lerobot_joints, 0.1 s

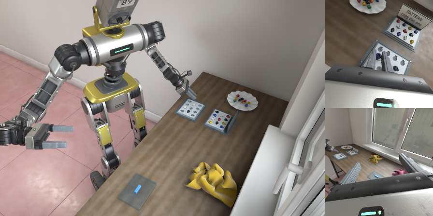R joints -10 37 47 104 -57 89 -81, 355 -376 1095, 54 84 -7, 80 -48 36, 110. L joints -59 17 12 132 -28 -48 -109, 198 414 809, 53 52 -67, 70 -72 0, 16. Torso joints 455. Base. Camera 1053 -510 1821, -58 47 -67, 60 80 4
{"right_j1.pos": -9.9, "right_j2.pos": 37.2, "right_j3.pos": 47.1, "right_j4.pos": 103.6, "right_j5.pos": -57.4, "right_j6.pos": 89.2, "right_j7.pos": -81.1, "right_grip.pos": 100, "left_j1.pos": -59.2, "left_j2.pos": 16.6, "left_j3.pos": 12.0, "left_j4.pos": 131.8, "left_j5.pos": -27.7, "left_j6.pos": -47.6, "left_j7.pos": -108.8, "left_grip.pos": 14, "t1.pos": 454.8, "forward.pos": 0.0, "left.pos": 0.0, "turn_left.pos": 0.0}

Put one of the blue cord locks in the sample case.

{"right_j1.pos": -9.9, "right_j2.pos": 37.2, "right_j3.pos": 47.1, "right_j4.pos": 103.6, "right_j5.pos": -57.4, "right_j6.pos": 89.1, "right_j7.pos": -81.0, "right_grip.pos": 100, "left_j1.pos": -59.5, "left_j2.pos": 11.0, "left_j3.pos": 7.6, "left_j4.pos": 130.7, "left_j5.pos": -35.5, "left_j6.pos": -45.3, "left_j7.pos": -107.7, "left_grip.pos": 9, "t1.pos": 454.7, "forward.pos": -0.3, "left.pos": 0.1, "turn_left.pos": 0.0}
